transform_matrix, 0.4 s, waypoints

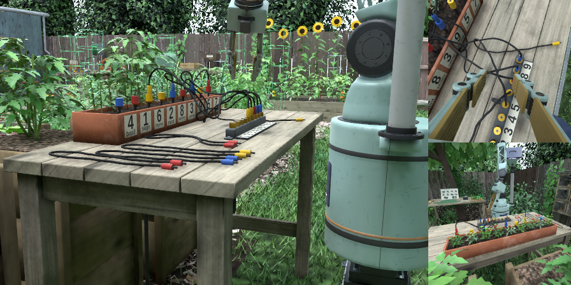R 469 -264 193, 18 -43 -88, -97 -20 -10, 58. Camera 20 1204 228, 35 -92 -18, -93 -36 1
matrix: 0.139 -0.974 0.178 0.469 -0.877 -0.205 -0.434 -0.264 0.459 -0.095 -0.883 0.193; gripper: 0.058

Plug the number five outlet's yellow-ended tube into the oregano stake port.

matrix: 0.372 -0.858 0.355 0.449 -0.827 -0.480 -0.294 -0.343 0.422 -0.184 -0.888 0.200
